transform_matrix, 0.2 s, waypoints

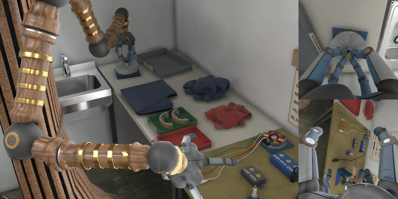R 461 -478 206, 48 55 -68, 88 -31 37, 195, tips 0 -110 179, 109 0 179, 0 109 179, -109 0 179. L 329 749 97, 0 0 -100, -56 -83 0, 17, tips 0 18 177, 19 1 177, -1 -19 178, -20 -1 178. Base. Camera 219 -1336 962, 10 87 -49, 99 -14 -5
right matrix: 0.014 0.875 0.483 0.461 0.775 -0.315 0.548 -0.478 0.632 0.367 -0.683 0.206; gripper: 0.195; thumb: 0.000 -0.110 0.179; index: 0.109 0.000 0.179; middle: 0.000 0.109 0.179; ring: -0.109 0.000 0.179
left matrix: 0.827 -0.563 0.004 0.329 -0.563 -0.827 0.001 0.749 0.003 -0.003 -1.000 0.097; gripper: 0.017; thumb: 0.000 0.018 0.177; index: 0.019 0.001 0.177; middle: -0.001 -0.019 0.178; ring: -0.020 -0.001 0.178
base: 0.000 0.000 0.000

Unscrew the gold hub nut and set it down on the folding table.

left matrix: 0.987 -0.164 0.002 0.328 -0.164 -0.987 -0.003 0.749 0.002 0.003 -1.000 0.098; gripper: 0.003; thumb: 0.000 -0.004 0.163; index: -0.013 -0.002 0.155; middle: 0.000 0.016 0.154; ring: 0.014 0.002 0.154
